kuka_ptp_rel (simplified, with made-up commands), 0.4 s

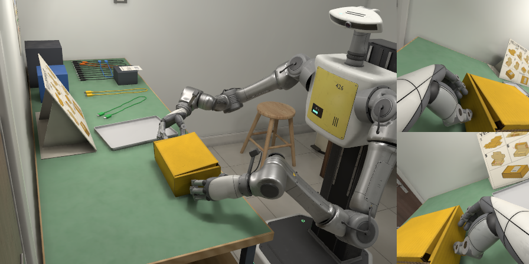R joints 29 45 -27 115 51 -48 78, 677 -143 861, 8 84 -53, 99 -11 -4, 33, tips 14 25 134, 25 75 135, 7 75 135, -11 75 132. L joints 25 24 -10 113 48 -65 63, 677 127 854, 8 -87 -50, -99 -11 5, 32, tips 15 -26 135, 25 -74 136, 7 -75 135, -11 -76 131. Torso joints 589. Base. Camera 1099 1002 1510, -37 -82 -44, -92 38 7

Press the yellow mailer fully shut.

R: PTP_REL {A1 -3.41, A2 -1.47, A3 0.37, A4 -0.24, A5 -2.89, A6 5.39, A7 -2.84}
R: GRIP(35.2)
L: PTP_REL {A1 -2.07, A2 -0.73, A3 -0.60, A4 0.69, A5 -1.98, A6 3.84, A7 -3.28}
L: GRIP(33.2)
